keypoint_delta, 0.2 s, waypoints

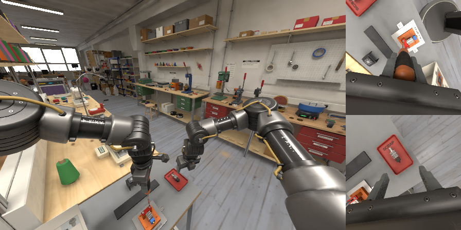R 66 526 461, -11 95 29, 93 0 36, 70. L -111 460 320, 0 100 0, -4 0 -100, 30. Base. Camera 673, 0 40 91, 100 0 0

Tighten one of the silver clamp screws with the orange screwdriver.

R500500501 L500500501512500532489500467 B500500500
